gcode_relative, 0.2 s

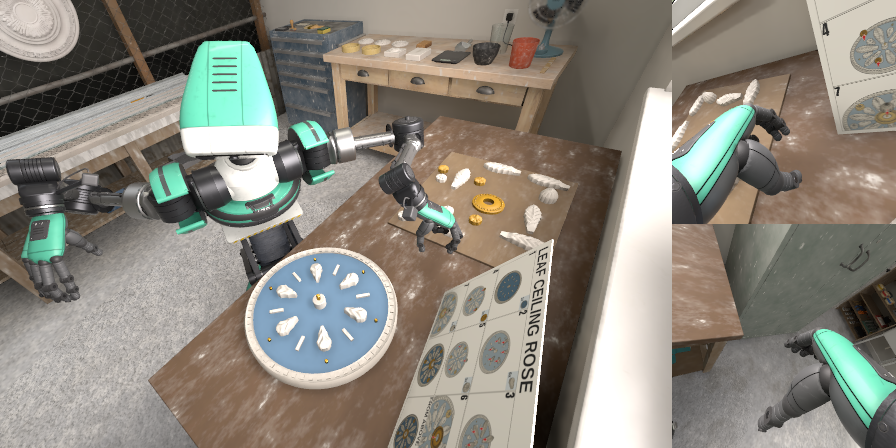R 285 -414 1020, -2 2 -100, 93 -36 -2, 96, tips 15 -12 123, 21 106 124, 4 107 126, -12 107 121, -28 104 102. L 543 340 888, 9 -6 -99, -52 -86 1, 52, tips 15 -13 124, 24 -80 125, 6 -80 125, -10 -40 66, -22 -39 60. Base. Camera 919 -79 1486, -68 28 -68, 46 88 -10

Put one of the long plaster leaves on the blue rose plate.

T2 G91 G1 X12.2 Y40.1 Z0.0 A-0.7 B-1.0 C8.2 S51.7
